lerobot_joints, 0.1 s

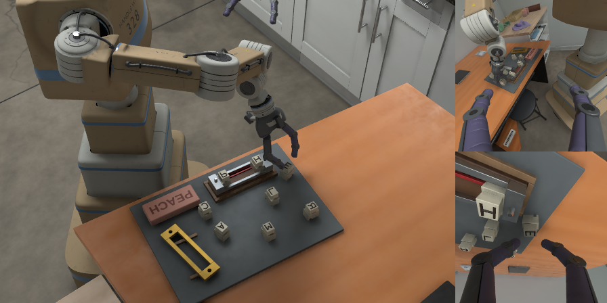R joints 86 8 -115 79 -77 -31 116, 491 -233 827, 41 -35 -84, 65 76 0, 34, tips 0 -26 146, 0 25 147. L joints 84 36 -77 82 -69 44 109, 387 100 1029, -30 -79 -54, -85 48 -23, 126, tips 0 75 146, 0 -74 147. Torso joints 511. Base. Camera 398 -1278 2137, -4 63 -78, 100 4 -2
{"right_j1.pos": 85.6, "right_j2.pos": 8.3, "right_j3.pos": -115.3, "right_j4.pos": 78.8, "right_j5.pos": -76.5, "right_j6.pos": -30.5, "right_j7.pos": 115.8, "right_grip.pos": 27, "right_thumb_x.pos": 0.0, "right_thumb_y.pos": -26.1, "right_thumb_z.pos": 145.7, "right_index_x.pos": 0.0, "right_index_y.pos": 24.9, "right_index_z.pos": 146.6, "left_j1.pos": 83.7, "left_j2.pos": 36.5, "left_j3.pos": -77.5, "left_j4.pos": 81.8, "left_j5.pos": -68.5, "left_j6.pos": 44.1, "left_j7.pos": 108.5, "left_grip.pos": 100, "left_thumb_x.pos": 0.0, "left_thumb_y.pos": 74.6, "left_thumb_z.pos": 146.0, "left_index_x.pos": 0.0, "left_index_y.pos": -74.1, "left_index_z.pos": 146.5, "t1.pos": 511.3, "forward.pos": 0.0, "left.pos": 0.0, "turn_left.pos": 0.0}

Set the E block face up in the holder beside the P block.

{"right_j1.pos": 85.2, "right_j2.pos": 8.5, "right_j3.pos": -115.6, "right_j4.pos": 78.8, "right_j5.pos": -75.8, "right_j6.pos": -30.9, "right_j7.pos": 115.1, "right_grip.pos": 27, "right_thumb_x.pos": 0.0, "right_thumb_y.pos": -26.0, "right_thumb_z.pos": 145.7, "right_index_x.pos": 0.0, "right_index_y.pos": 25.4, "right_index_z.pos": 146.1, "left_j1.pos": 83.7, "left_j2.pos": 36.5, "left_j3.pos": -77.5, "left_j4.pos": 81.8, "left_j5.pos": -68.5, "left_j6.pos": 44.1, "left_j7.pos": 108.5, "left_grip.pos": 100, "left_thumb_x.pos": 0.0, "left_thumb_y.pos": 74.6, "left_thumb_z.pos": 146.0, "left_index_x.pos": 0.0, "left_index_y.pos": -74.1, "left_index_z.pos": 146.5, "t1.pos": 511.3, "forward.pos": 0.0, "left.pos": -0.1, "turn_left.pos": 0.0}
